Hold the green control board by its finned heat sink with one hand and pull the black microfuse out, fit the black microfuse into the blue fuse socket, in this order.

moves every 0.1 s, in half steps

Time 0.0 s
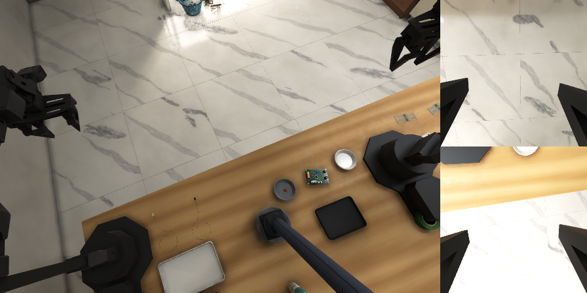C569 R603609341501600500405500470066 L391637313500600499405500470066

R500496500502500502500 L500490502504500500500
R496500494 L508490501504502500500
R489508483500502502500 L522490501506508498500
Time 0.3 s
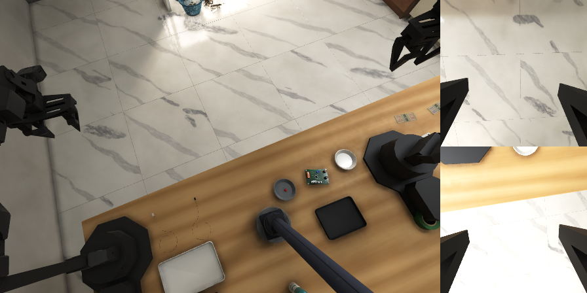C569 R603609341501600500405500470066 L391637313500600499405500470066

R474524462496504500500 L552492502510518495500
R458544439492508499500 L588492502517530491500
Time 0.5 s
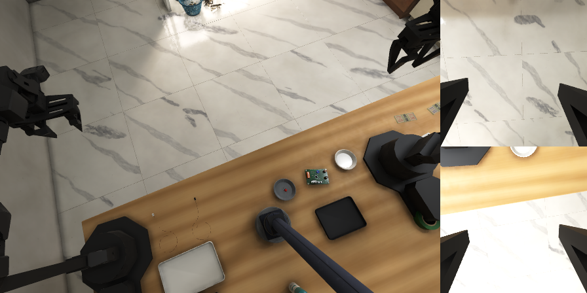C569 R602611339501600499404501471066 L394638314501600499404501472066

R447560418488508501500 L616488500521540487500
R440570406486508501500 L634486499525546486500
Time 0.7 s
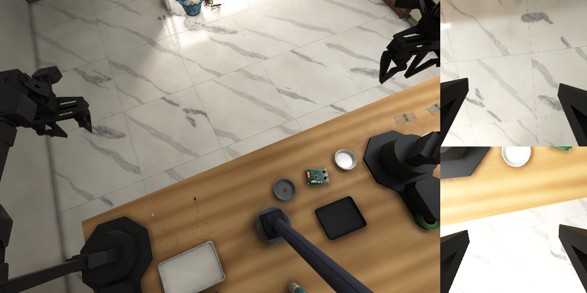C569 R599614336502600497404501474066 L399639314504600501402504479066

R439574402486508501500 L640486498525548484500
R439576400486510501465 L642488498525548484500
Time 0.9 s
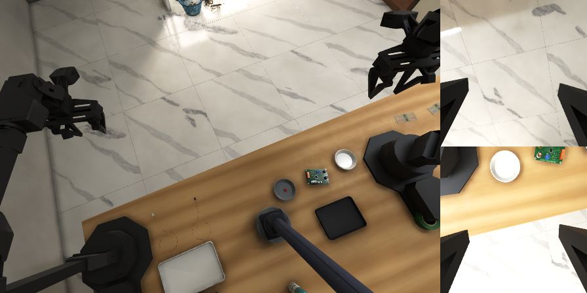C569 R594620329502600493403500476066 L409639314508600505401509491066

R439580402486510499500 L643488496525548482500
R440586404484510499500 L645488494525548482500
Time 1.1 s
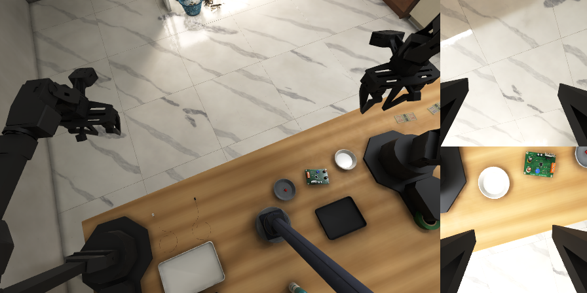C569 R588627320501599488402499481052 L422639314515598509401514507066

R440590406484508497500 L645488494525548482500
R442594408484508497500 L645488494523548482500
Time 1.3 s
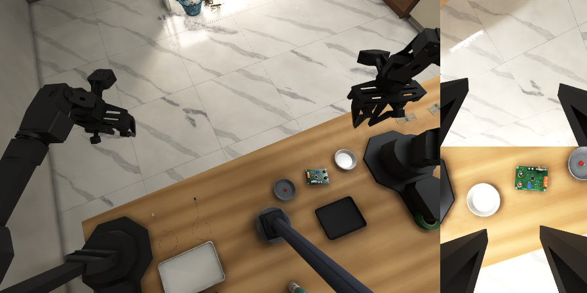C569 R584633313501599484401499484034 L433640313521597511404518521066

R444596408484510497500 L645488494523546482500
R448600408484510497500 L645488494523546480500
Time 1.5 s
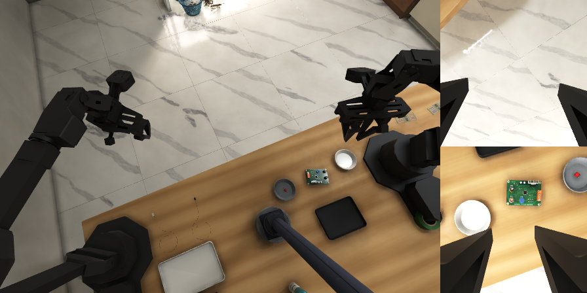C569 R579640307502598481401499486031 L444640313527595513408521533066

R452606411482512499500 L645492494523548480500
R460610415482510499500 L645496494521548481500
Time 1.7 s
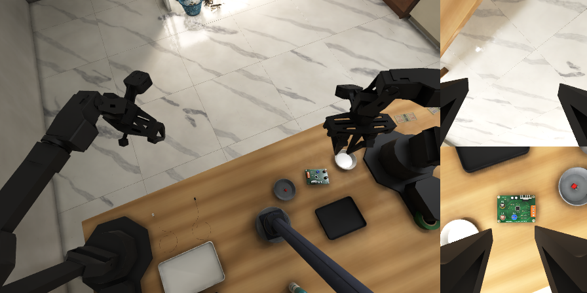C569 R575648300502597476401499489031 L455639313534593515414523546066

R467608424484512497500 L637502493517546483500
R477604432486510497500 L629500497515542483500
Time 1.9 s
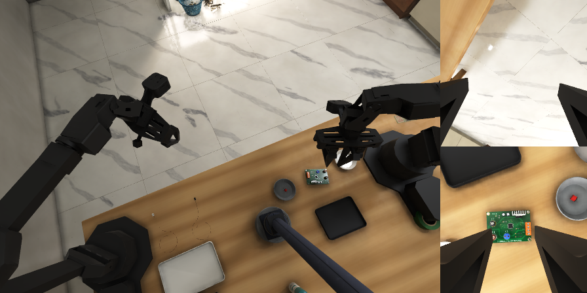C569 R572656294501596472400499492031 L465640312539591514422525558066

R484588447488510497500 L606494501515534485500
R492568463 L580492503513524487500
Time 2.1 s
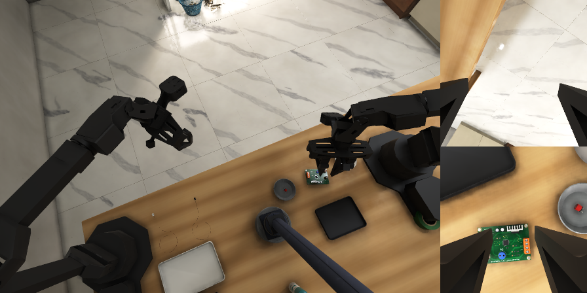C569 R571664290501595469400499495031 L474641311544589513430525566066

R496544478494504500500 L552490504
R499524488496502500500 L530490504506508494500
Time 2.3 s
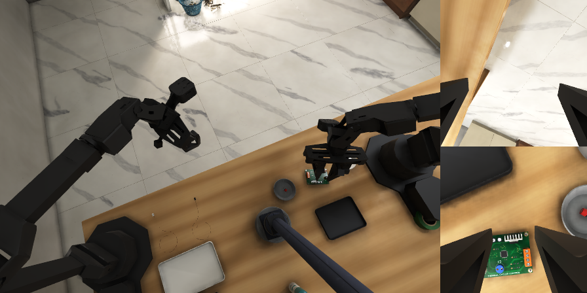C569 R570668288501595468400500496031 L478641311547588512433526570066

L518488505
hold
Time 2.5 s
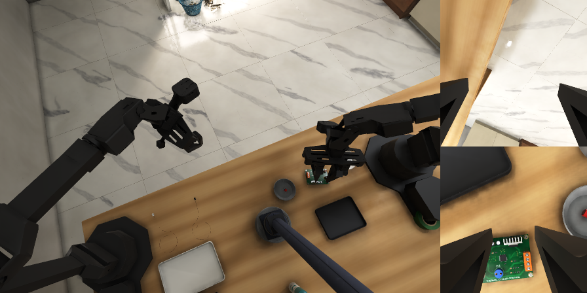C569 R570669287501594467400500497031 L479641311547587512434525571066

hold
R502508500500500500500
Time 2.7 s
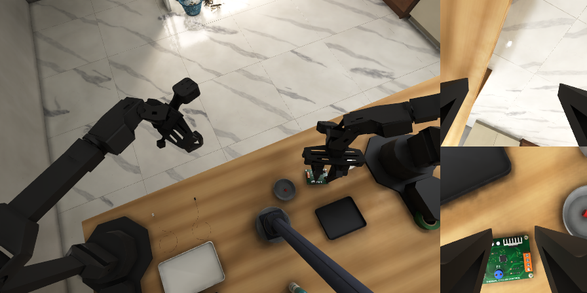C569 R570669287501594467400500497031 L480641311547587512435525571066

R502518506502498498500
R501536512504496496500
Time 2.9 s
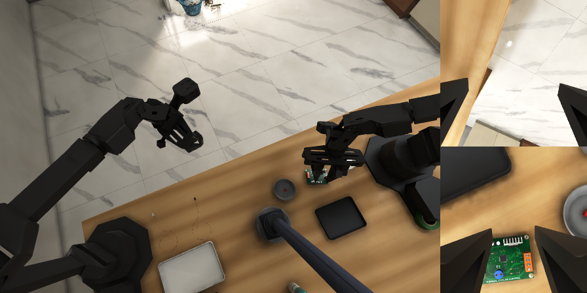C569 R570670287501594467400500497031 L480641311547587512435525571066

R503554514508492497500
R503562514508492495500
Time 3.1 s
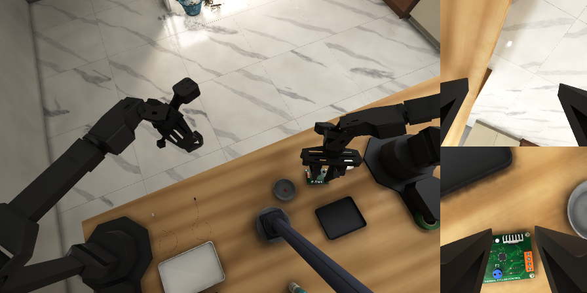C569 R570673288503595468400501495031 L480641311547587512435525571066

R503560510508492495500
R502548504
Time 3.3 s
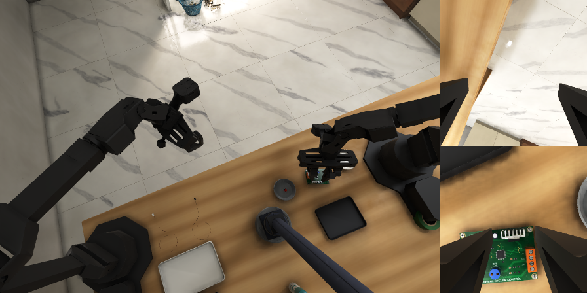C569 R570677289504595470400502494031 L480641311547587512435525571066

R502536502504494498500
R502522500
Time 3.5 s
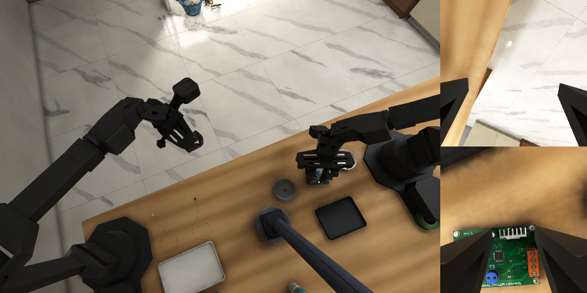C569 R570681290506596472400504492031 L480641311547587512435525571066

hold
hold
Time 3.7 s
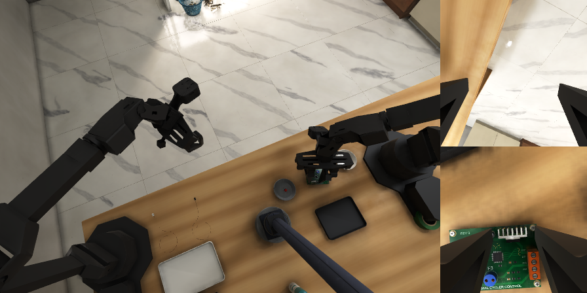C569 R570682290506596472400504491031 L480641311547587512435525571066

R502504498500498500469
hold
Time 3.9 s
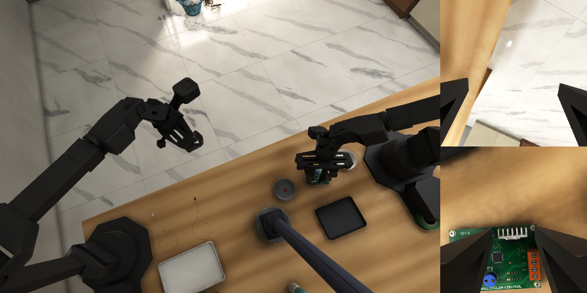C569 R570682290506596472400504491031 L480641311547587512435525571066

hold
hold
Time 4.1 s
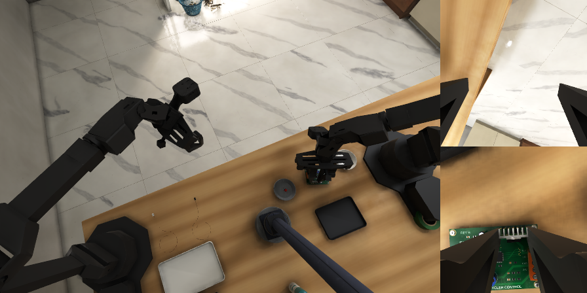C569 R570682290506596472400503491020 L480641311547587512435525571066

hold
R502502500
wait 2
R495492508500508502500 L512490503504504498500
R487484517500518506500 L522492501506508498500
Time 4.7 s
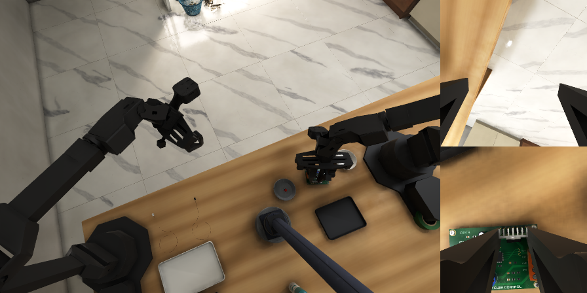C569 R570682290506596472400503491019 L480641311547587512435525571066

R482482533500532506500 L544492501510516495500
R477482543500540506500 L566490502513524491500
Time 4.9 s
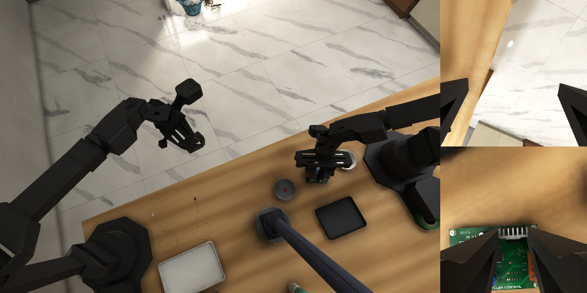C569 R570682291504596472400504497019 L482641310548587512437524574066

R477490549500546504500 L584490502515530487500
R481500551500546500500 L592490498513532485460
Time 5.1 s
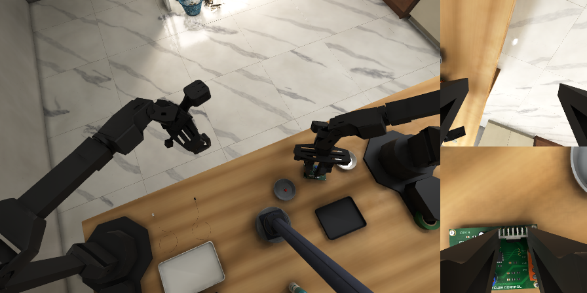C569 R568682295501596472400504509019 L487641310551586511444524579066

R483502543500540500500 L594492496513532485460
R488504533500532500510 L594492496513532485460
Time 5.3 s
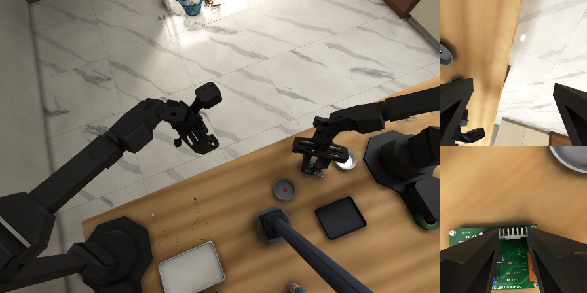C569 R567682299498596472402504520019 L493641310554584508452523584054

R493504522498520500509 L597494495513532485500
L597498495513532483500
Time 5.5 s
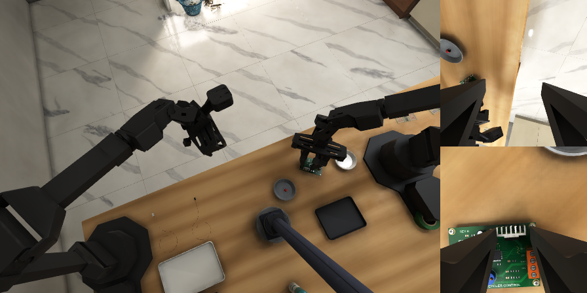C569 R566682301496596472404504527028 L500642309557582506460522589036

L599502493513532483500
R500500500 L599504493513532483500
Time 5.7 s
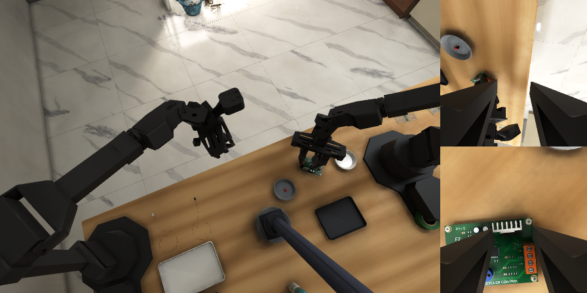C569 R566683301496596472404504528028 L505643308560580504467521592024

R498488498502504502500 L601508493513532483500
R498476498502508504500 L603512491513532485500
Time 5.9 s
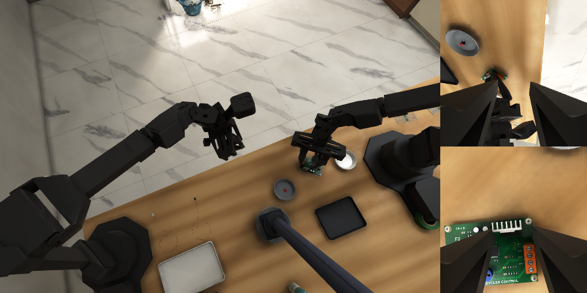C569 R566683301496596472404504529028 L514644307564577500478519596023

R500462496504520504500 L605518491513532485500
R504448496504530504500 L607522491513532485500
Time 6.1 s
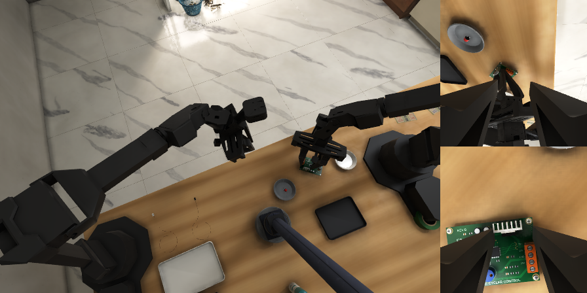C569 R566682301495596473406505532028 L521647306566575496487516598023

R510444497504538502500 L607528491513532483500
R516446497504542502490 L607534491513532483500
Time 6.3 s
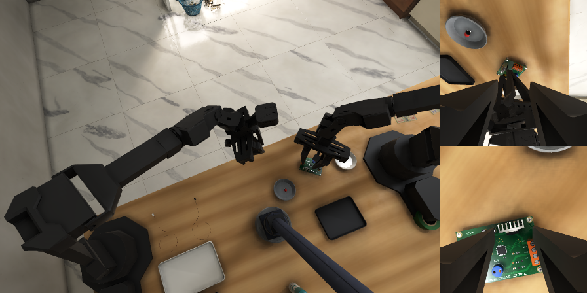C569 R567679301493596474409505542028 L529650306568573492497513599023

R524452498506542502500 L605540491511532483500
R530458496506544502500 L601544489511532483500
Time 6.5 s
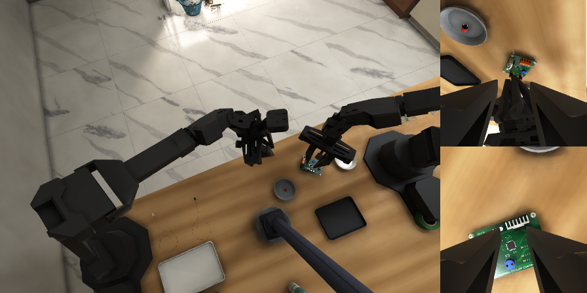C569 R568676301491597476415505553018 L537654305570571488506510599023

R536468496506542502500 L595548488511532483500
R538476495504542502500 L589550486511532485500
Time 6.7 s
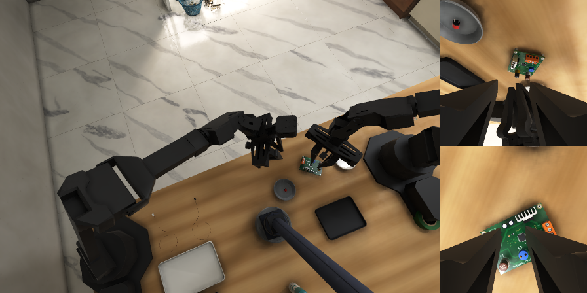C569 R570674301490597478421505561018 L542657304571569485513508599023

R540486495504542502500 L581548487511530485500
R540492495504542502500 L571544489509526487500
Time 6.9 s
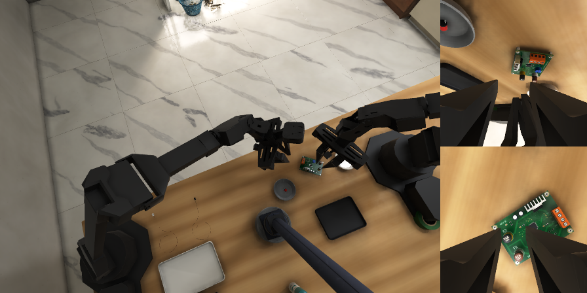C569 R574673300488597481431505572018 L549664303572567480524504597023

R534494496504534502500 L557532492507520488500
R526494498504526502500 L540518495505514490500
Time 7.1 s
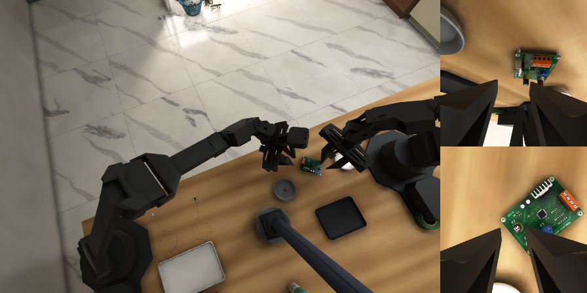C569 R577673300487598483437505578018 L553667302572566477529502596023

L526502496
R506492498
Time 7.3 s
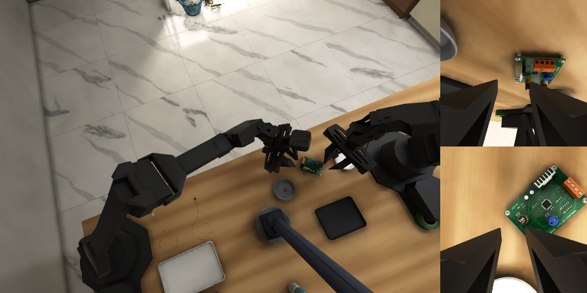C569 R579674300487598485444505583018 L556670301572565475533500595023

L512484501502502494500
hold
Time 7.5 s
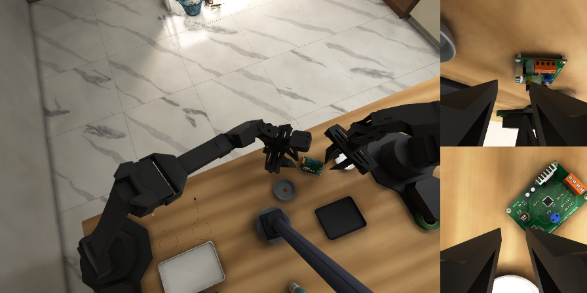C569 R580674300487598485444505583018 L556671301572565475533500594023

hold
R494504500504500504500 L518488503502498494500
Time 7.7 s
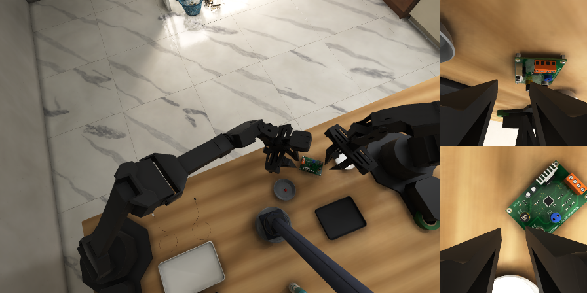C569 R580674300487598485444505583018 L556671301572565475533500594023

R492514501506500502500 L528494502503496492500
R486528501510498503500 L542504499503494490500
